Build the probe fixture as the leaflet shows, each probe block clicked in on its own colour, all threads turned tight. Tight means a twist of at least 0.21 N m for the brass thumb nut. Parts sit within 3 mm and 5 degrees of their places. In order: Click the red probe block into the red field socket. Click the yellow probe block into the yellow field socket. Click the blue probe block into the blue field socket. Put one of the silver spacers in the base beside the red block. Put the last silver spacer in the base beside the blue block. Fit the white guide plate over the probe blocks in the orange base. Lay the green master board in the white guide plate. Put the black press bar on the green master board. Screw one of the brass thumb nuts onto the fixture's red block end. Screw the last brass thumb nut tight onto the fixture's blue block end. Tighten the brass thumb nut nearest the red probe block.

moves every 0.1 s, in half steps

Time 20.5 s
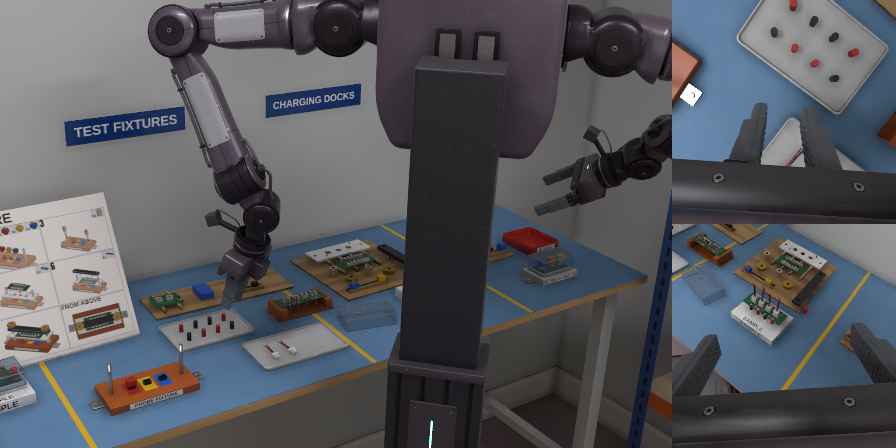C522 R611656688424552539532478592110e687576603 L455699645471594516549500587028e432571656

L578500578500554500500
L578502578500556500500
L577502576500560500500
L574504573500564500500
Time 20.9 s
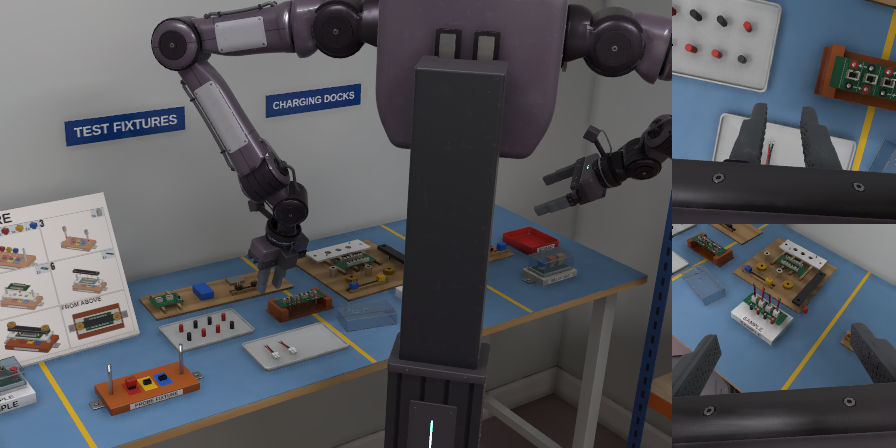C522 R611656688424552539532478592110e687576603 L473699663480594527581500559028e433575658

L571504567502568499500
L565504561502568499500
L565508561500568500500
L573510567500568500500e509514524
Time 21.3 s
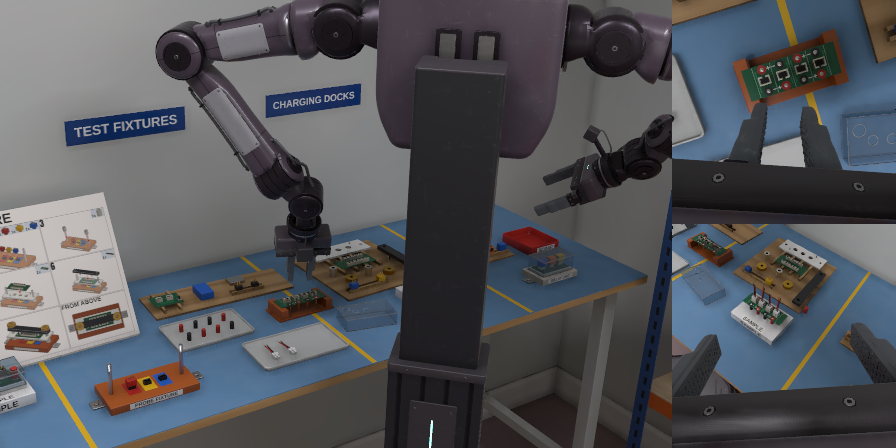C522 R610656688424552539532478592110e687576603 L488701678496594533599501510028e434579660

L576510572500566500500
L579512573499564498500
L578512570499564498500
L578510570500566500500
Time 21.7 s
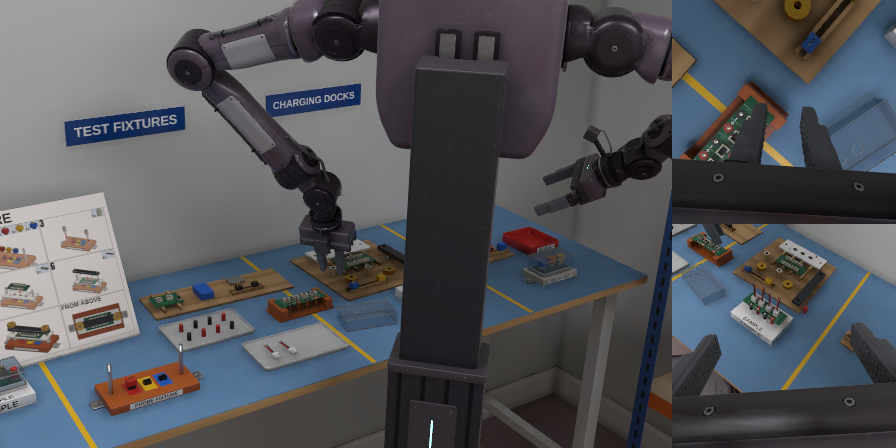C522 R611656688424552539532478592110e687576603 L505703694513594531592500461028e438585667

L578510570500564500500
L578510570500562500500
L575514568500552500500
L571516567500536500500
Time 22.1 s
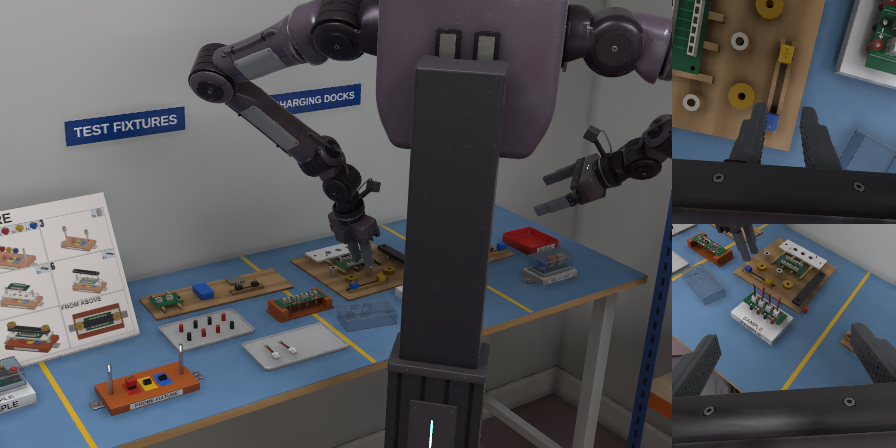C522 R611656688424552539532478592110e687575603 L523706710525594522565501424028e447594677

L556524553500522500500
L534532532
L513530511
L502514501
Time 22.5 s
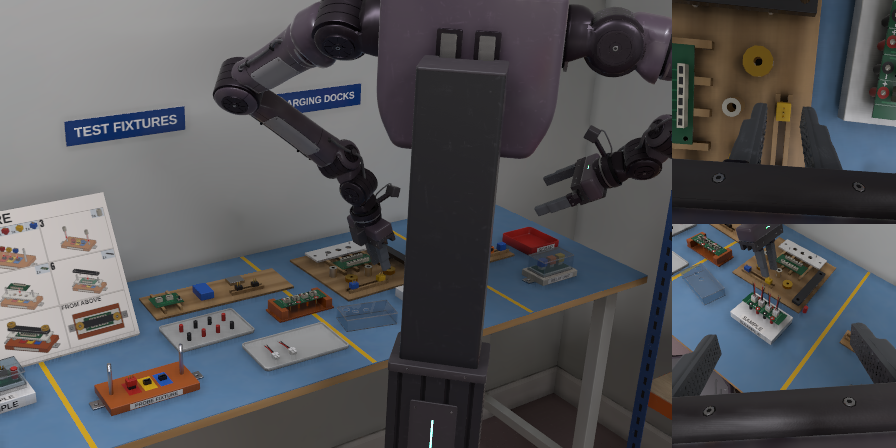C522 R611656688424552539532478592110e687575603 L531713719527594519557500418028e456601682

hold
L498498499
hold
L498508499
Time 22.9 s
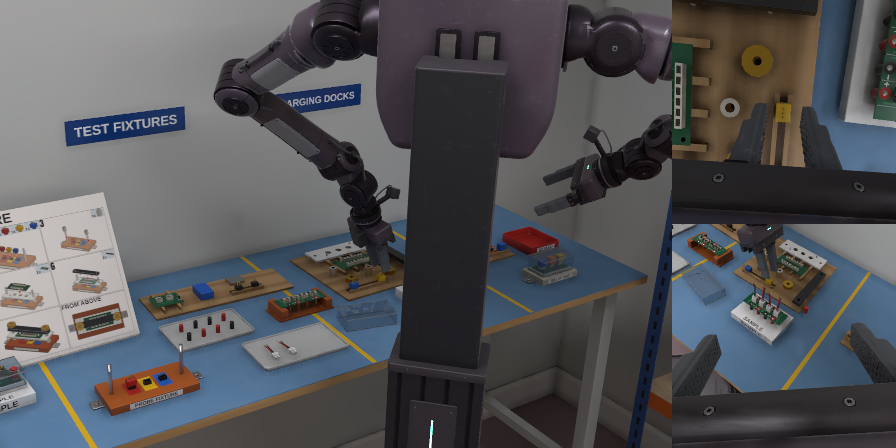C522 R611656688424552539532478592110e687575603 L531713719527594519557500418028e456601682

L498524499
L499530498
L499526498
L498516499
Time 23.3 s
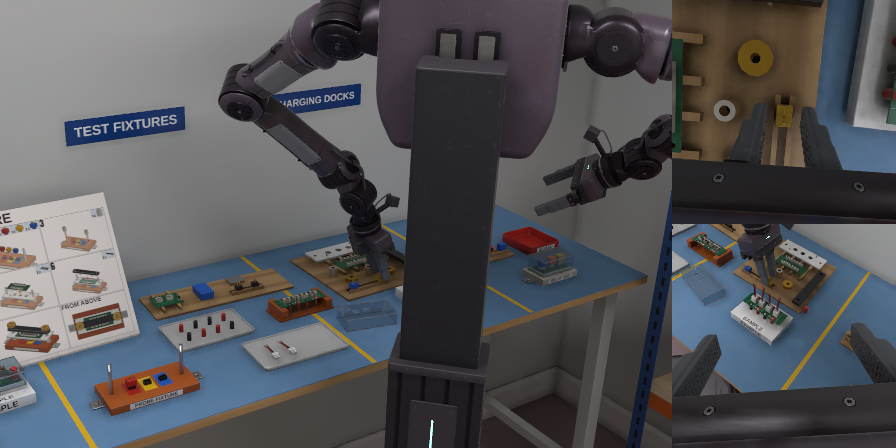C522 R611656688424552539532478592110e687575603 L531719719527594519557500418028e458604683

hold
L499500498
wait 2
L498498499500500500479
hold
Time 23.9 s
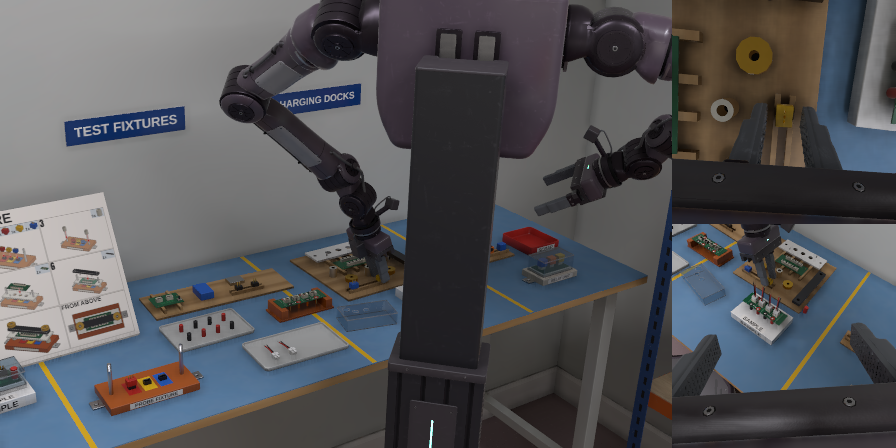C522 R611656688424552539532478592110e687575603 L531720719527594519557500418028e459604682

hold
hold
hold
hold
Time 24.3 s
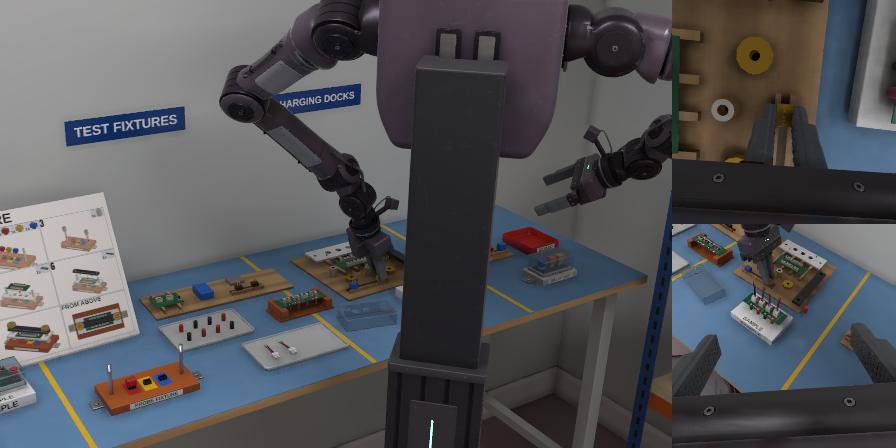C522 R611656688424552539532478592110e687575603 L531720719527594519557500418013e459604682

L499488498
L499470498
L497444497500492500500
L492422494500478500500
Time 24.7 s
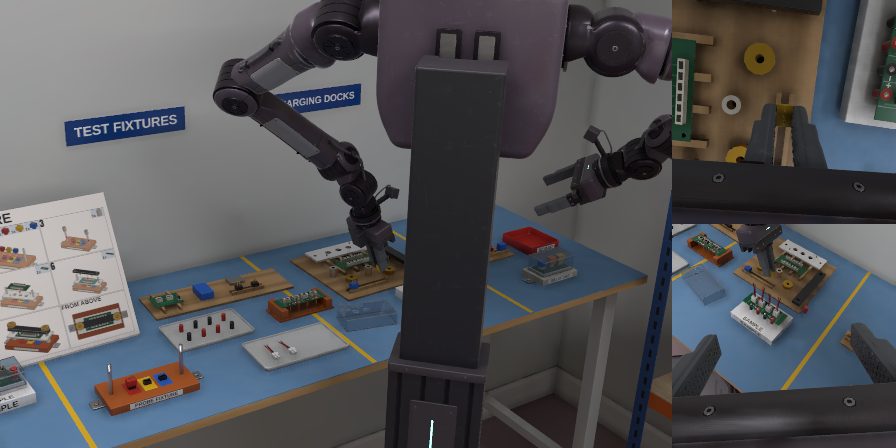C522 R611656688424552539532478592110e687575603 L531711718526594521561500421013e455601682

L476422482500460500500
L456440462499442498500
L440462442499434498500e456464462
L426478429500436500500
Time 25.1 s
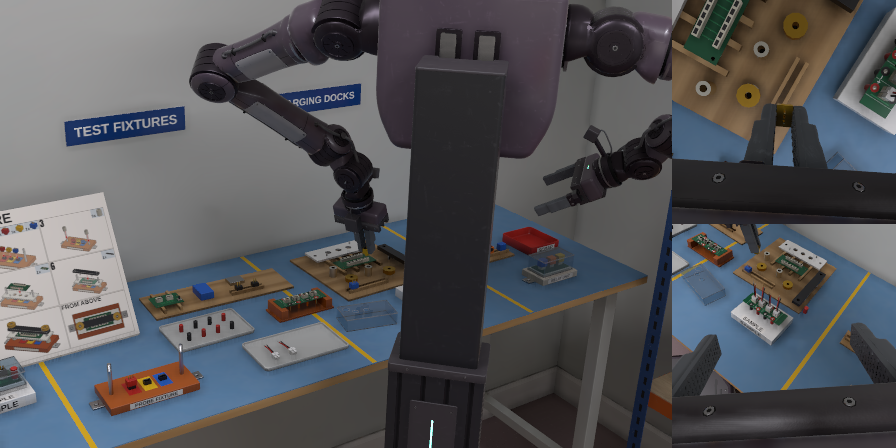C522 R611656688424552539532478592110e687575603 L520699709516594530589500454013e445592675

L420488423500440500500
L417496419500442500500
L417500419501442502500
L417502419501440502500
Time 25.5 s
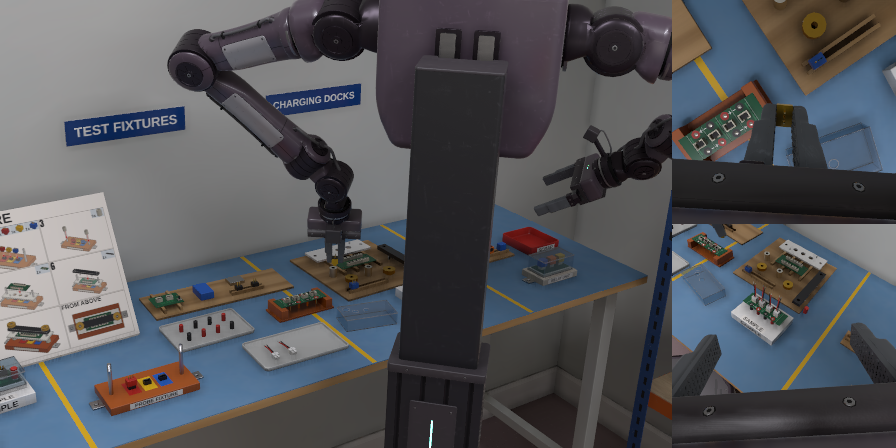C522 R610656688424552539532478592110e687575603 L502698692501594534600500498013e438584666

L417502419500436500500
L419500419500436500500
L419500419500436500500
L418502417500436500500
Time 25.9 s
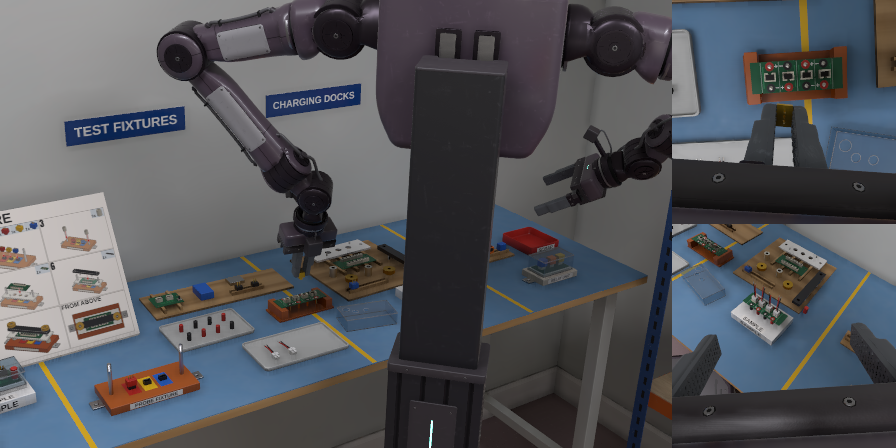C522 R611656688424552539532478592110e687576603 L484698674485594530589500546013e434579660

L418502417501438502500
L418500415501438502500
L420500416500436500500
L422502414500436500500
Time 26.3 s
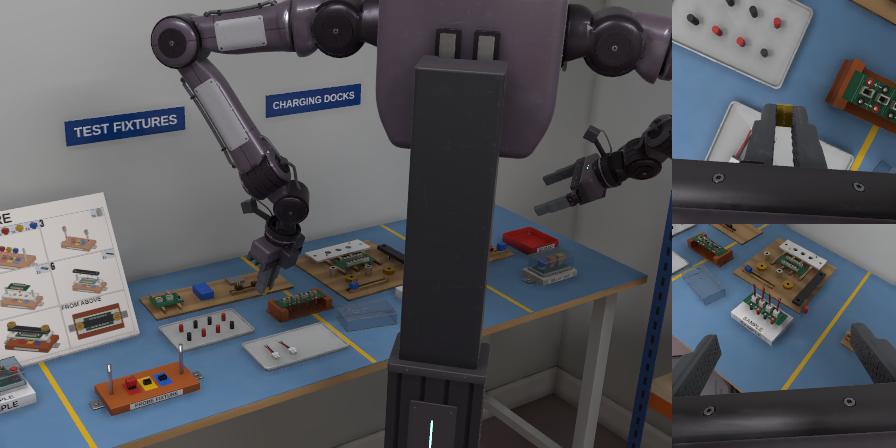C522 R610656688424552539532478592110e687576603 L466698656472594519556500583013e432574658

L422502414500438500500
L422500414500436500500
L422500414498436501500
L424500413500436500500
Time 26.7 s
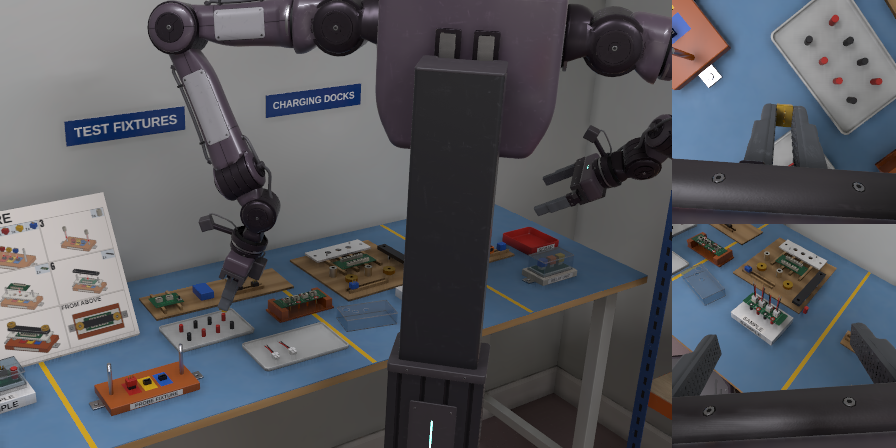C522 R610656688424552539532478592110e687576603 L449699637466594504511500599013e432568657

L424500413500436500500
L424500413500436500500
L426500413500438500500
L426500415500442500500
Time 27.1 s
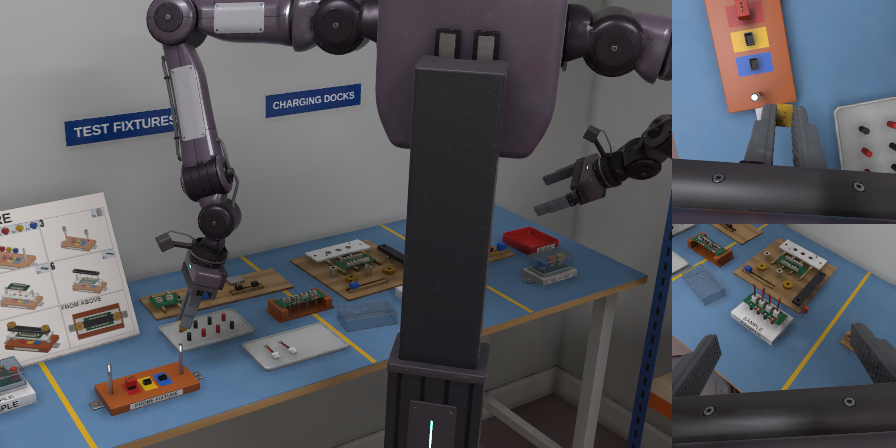C522 R610656688424552539532478592110e687576603 L432699618468594488464500593013e431565656

L429504418500454500500
L433510425500470500500
L449526444500484500500
L475546472
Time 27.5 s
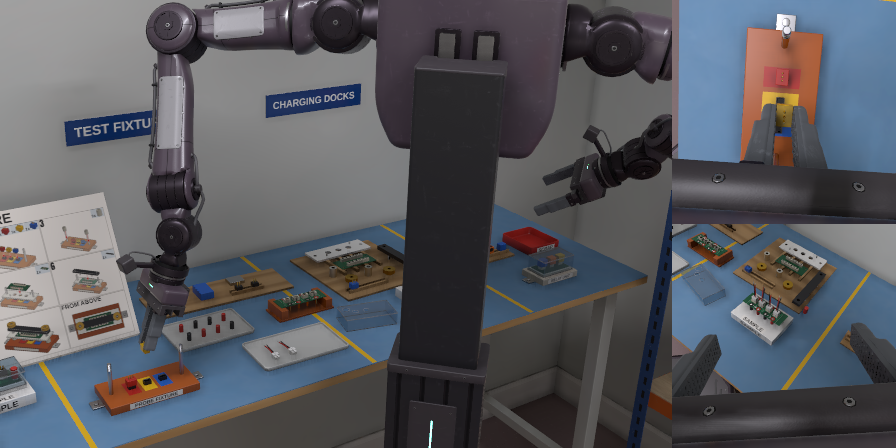C522 R610656688424552539532478592110e687576603 L419703604472594482446500584013e431570654

L495556489
L501556498e510552499
L502540499
L501518504
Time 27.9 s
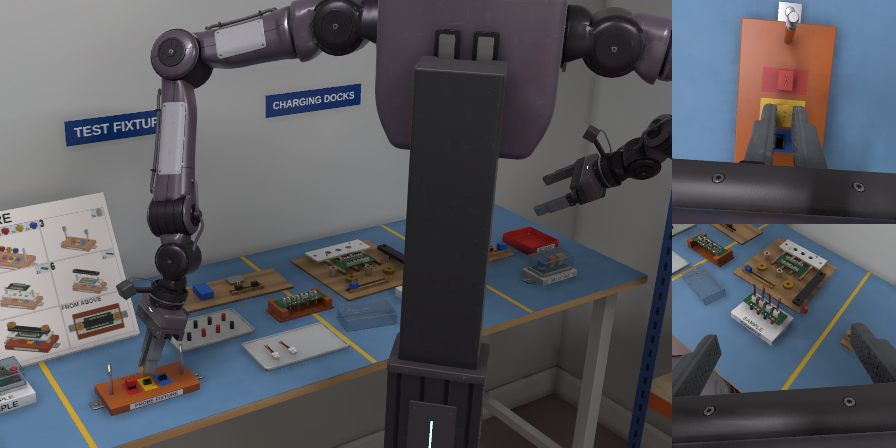C522 R610656688424552539532478592110e687576603 L419714603472594482446500584013e433581653

hold
L501498498
hold
hold
L501508498
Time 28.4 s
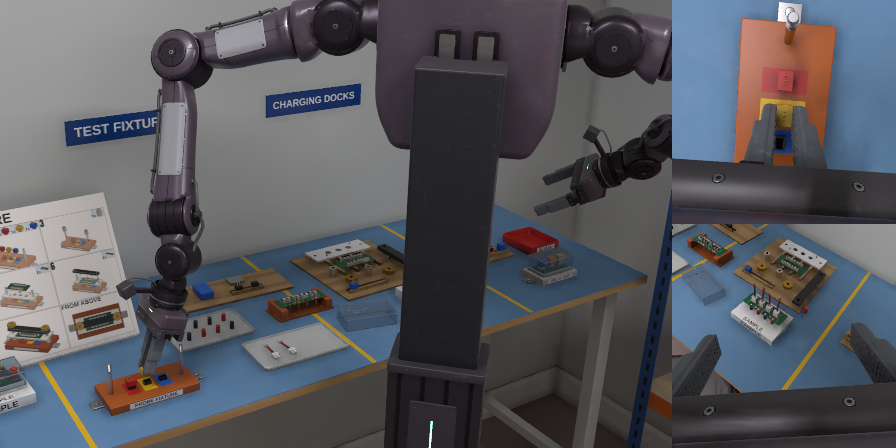C522 R610656688424552539532478592110e687576603 L418714603471594482446500584013e433582653

L503516497
L504518499
L502516499
L504522499499500498500
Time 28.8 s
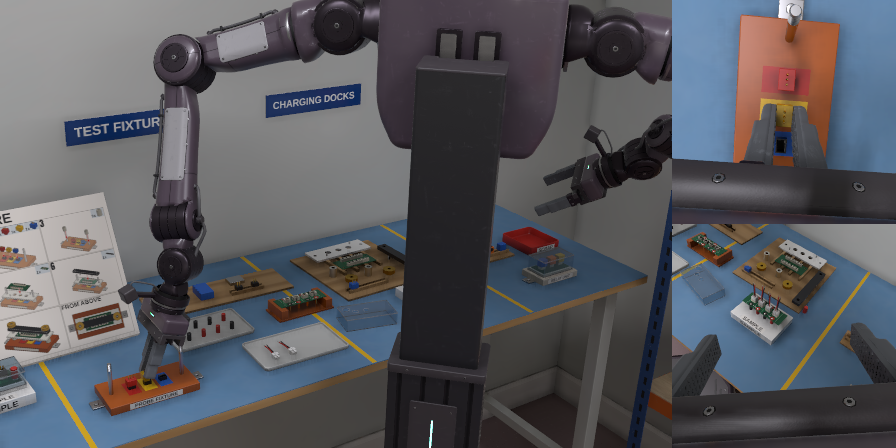C522 R611656688424552539532478592110e687576603 L419716603470594482447500585013e434584653

L504530501
L502530499
hold
hold
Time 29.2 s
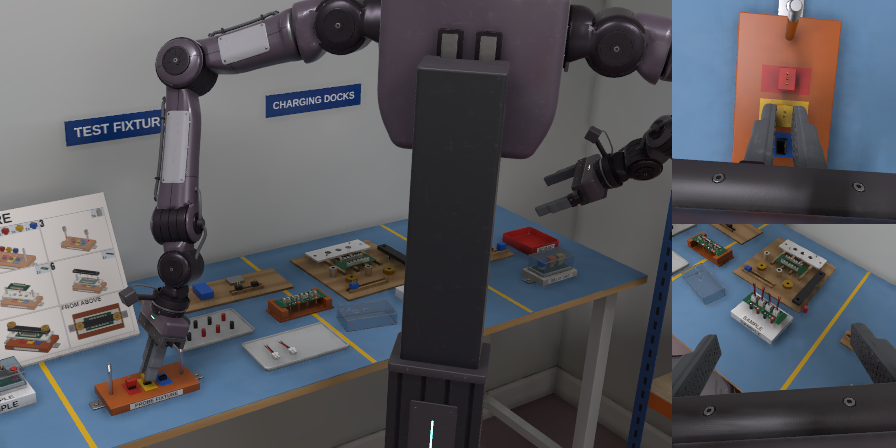C522 R611656688424552539532478592110e687576603 L419717603471594481447500585013e434585652

hold
L502512499
L501506498
L499500498
L501498498
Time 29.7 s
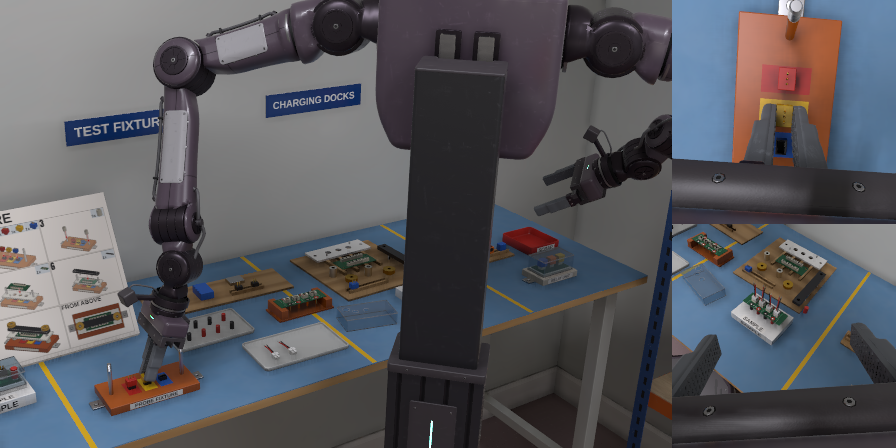C522 R610656688424552539532478592110e687576603 L419717603472594482447500585013e434585652

L501496498
hold
hold
L501498498
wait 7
L501500498500500500511
hold
hold
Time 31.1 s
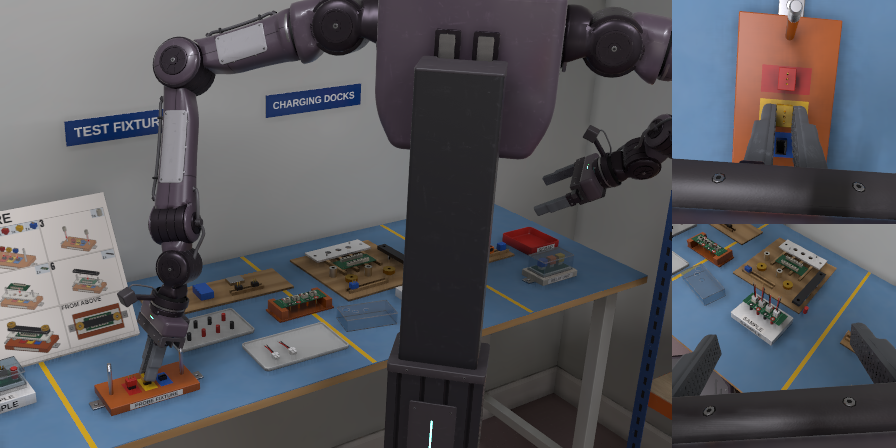C522 R610656688424552539532478592110e687576603 L419717603472594482447500585013e434585652

hold
hold
hold
L500498500
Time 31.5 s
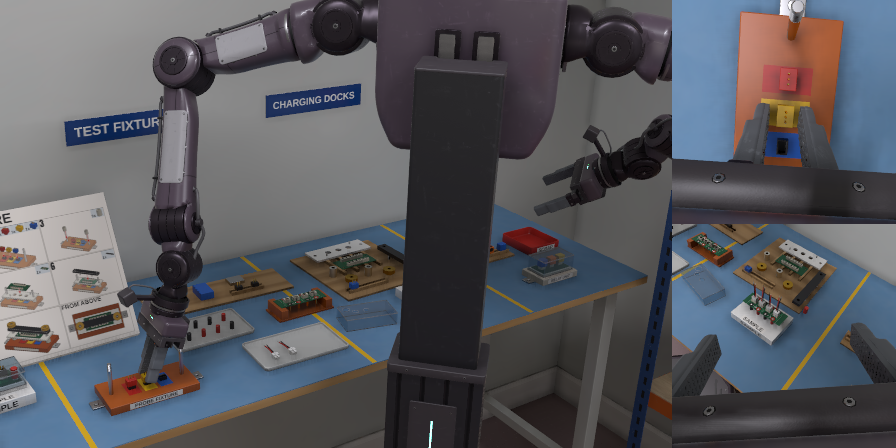C522 R610656688424552539532478592110e687576603 L419717603472594482447501585024e434585652

L500486500
L500464500500500500504
L500438500
L505416503
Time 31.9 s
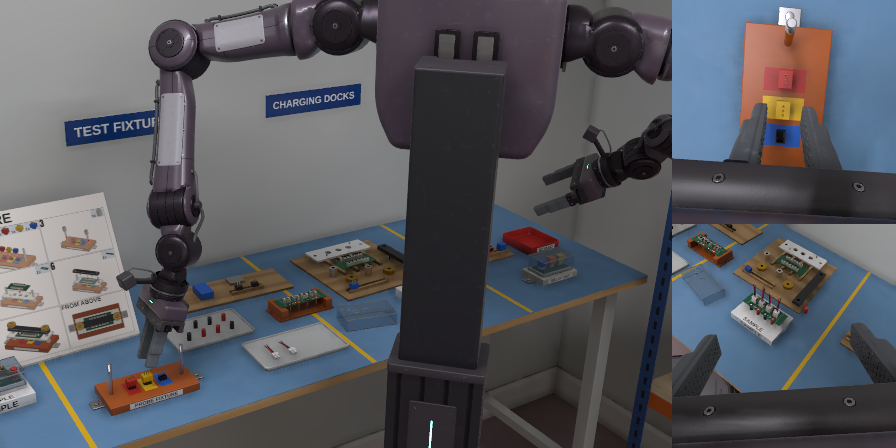C522 R610656688424552539532478592110e687576603 L419707604472594481447501585028e432577654

L523428523500508500500
L548458553502520499500
L564484573502538499500
L565496575500556500500
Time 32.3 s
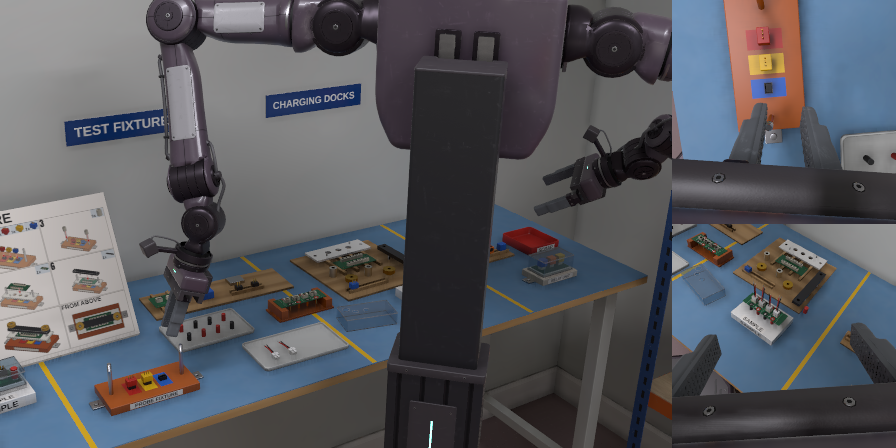C522 R610656688424552539532478592110e687576603 L430699616469594488466500594028e431565656

L563500576500566500500
L562500574502568499500
L564500573502568499500
L564500571500568500500
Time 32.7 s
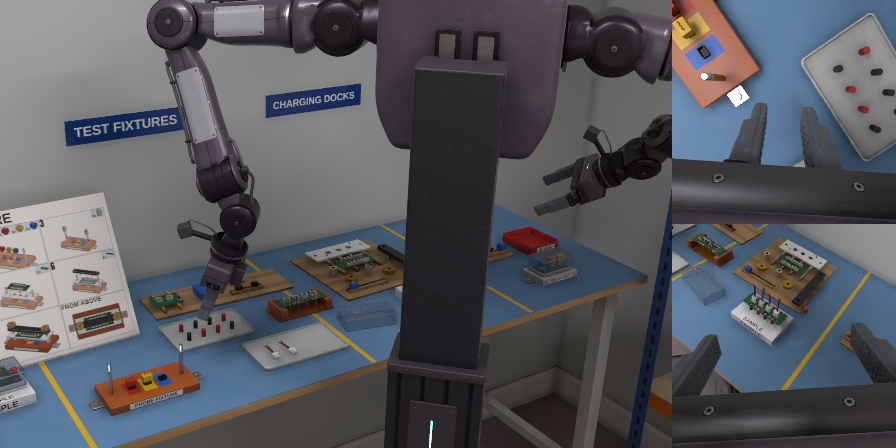C522 R610656688424552539532478592110e687576603 L444699633467594505517500598028e431567656

L567502575500566500500
L569502576500562500500
L572500577499562498500
L572500579501564498500
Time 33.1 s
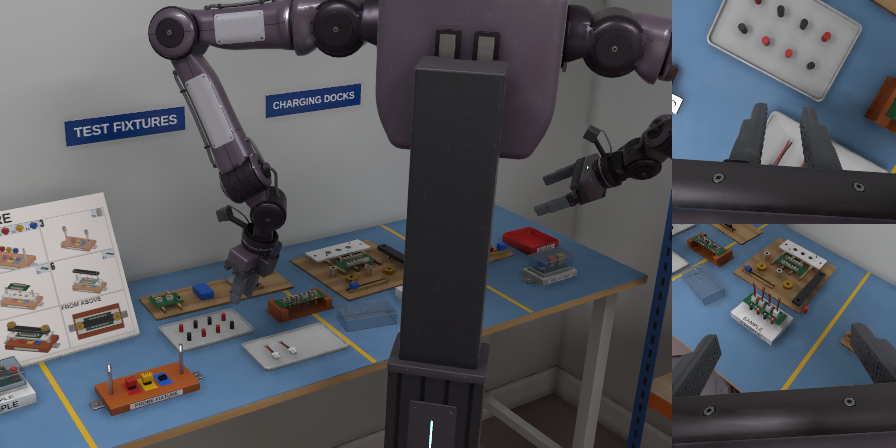C522 R611656688424552539532478592110e687576603 L459699651474595519562501579028e432571657

L569502576502566499500
L568504572500568500500
L564504565500568500500
L557504557500568500500
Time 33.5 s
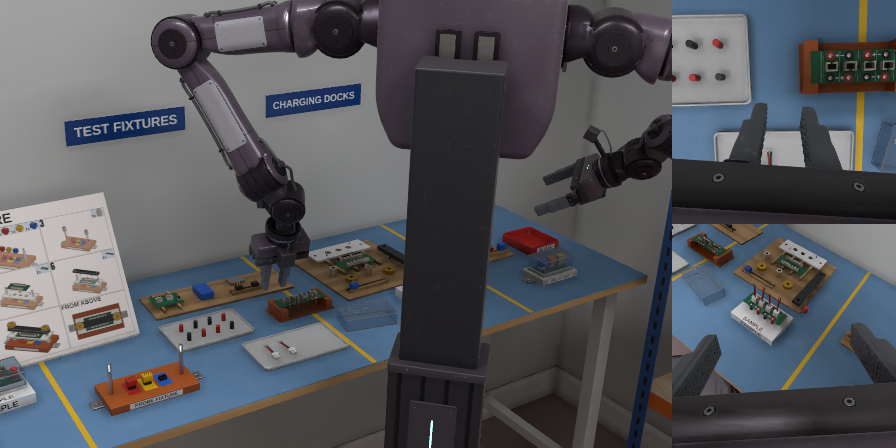C522 R610656688424552539532478592110e687576603 L474700666487595530592501538028e432574658

L554506553499570498500
L554508553499570498500
L557510557500568500500
L563512561500568500500
